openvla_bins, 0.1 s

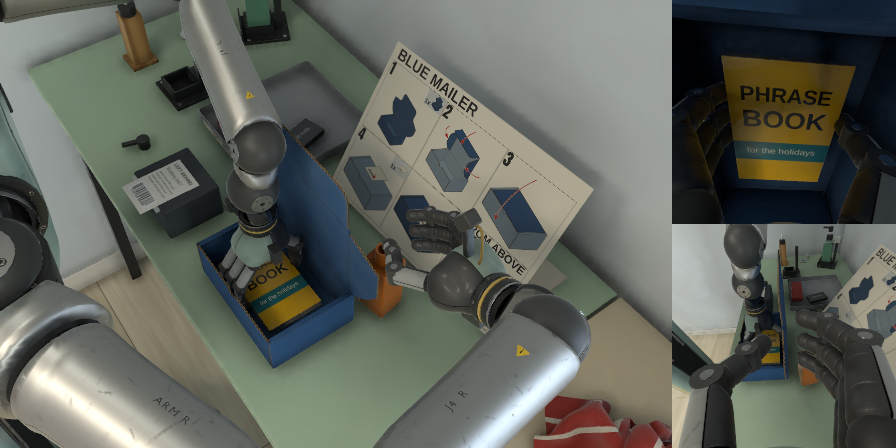R 88 20 896, -54 -39 75, 82 -45 36, 23, tips 0 -21 145, 23 19 147, 0 19 147, -23 19 147. L -117 88 1226, 1 61 80, 82 -45 34, 95, tips 0 57 145, 23 -56 147, 0 -56 147, -23 -56 147. Base. Camera 1041, 0 -62 -79

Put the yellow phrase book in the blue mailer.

128 128 128 128 128 128 46 128 128 128 128 128 128 128 128 128 128 128 128 128 128 128 128 128 128 164 128 133 128 128 125 128 128 125 128 128 126 128 128 128 128
